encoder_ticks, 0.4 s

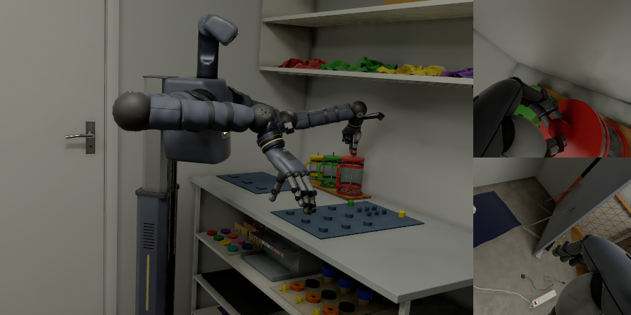R joints 68 101 -68 133 -121 72 -111, 398 -442 239, 0 0 -100, 87 -50 0, 96, tips 15 -12 123, 21 106 124, 4 106 125, -13 107 122, -28 104 102. L joints 62 51 -35 55 18 -101 81, 567 639 211, 1 1 -100, 14 -99 -1, 16, tips 16 -32 124, 24 -64 125, 7 -62 125, -10 -41 58, -21 -40 53. Torso joints 722. Base. Camera 496 -1617 565, -20 96 -19, 98 21 5
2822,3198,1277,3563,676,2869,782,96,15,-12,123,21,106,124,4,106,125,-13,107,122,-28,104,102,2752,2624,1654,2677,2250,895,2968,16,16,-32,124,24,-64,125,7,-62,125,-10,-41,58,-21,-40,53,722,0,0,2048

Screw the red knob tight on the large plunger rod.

2823,3191,1278,3559,676,2874,782,96,15,-12,123,21,106,124,4,106,125,-13,107,122,-28,104,102,2604,2756,1719,2842,2450,1119,2640,1,19,-65,108,21,-47,118,6,-46,117,-10,-42,57,-21,-41,51,722,0,0,2048
